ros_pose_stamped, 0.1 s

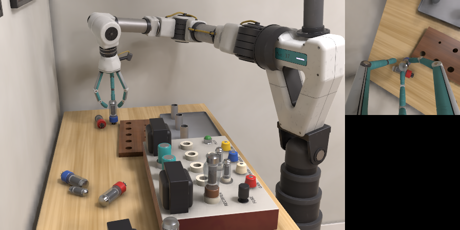R 395 -583 86, -11 -24 -96, 42 87 -26, 42, tips 0 -27 200, 24 13 200, -24 14 200. Base. Camera 920 809 570, -46 -82 -34, -87 49 -1
pose: {position: {x: 0.3949, y: -0.5829, z: 0.0861}, orientation: {x: -0.219, y: -0.967, z: 0.129, w: 0.028}}
gripper: {position: 0.0421}
thumb: {thumb_x: 0.0000, thumb_y: -0.0272, thumb_z: 0.1996}
index: {index_x: 0.0240, index_y: 0.0135, index_z: 0.1997}
middle: {middle_x: -0.0239, middle_y: 0.0138, middle_z: 0.1998}
base: {forward: 0.0000, left: 0.0000, turn_left: 0.000}

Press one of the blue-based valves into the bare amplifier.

pose: {position: {x: 0.3948, y: -0.5820, z: 0.0809}, orientation: {x: -0.221, y: -0.975, z: 0.032, w: 0.005}}
gripper: {position: 0.0413}
thumb: {thumb_x: 0.0000, thumb_y: -0.0274, thumb_z: 0.1997}
index: {index_x: 0.0231, index_y: 0.0135, index_z: 0.1997}
middle: {middle_x: -0.0233, middle_y: 0.0138, middle_z: 0.1998}
base: {forward: -0.0001, left: 0.0001, turn_left: 0.000}
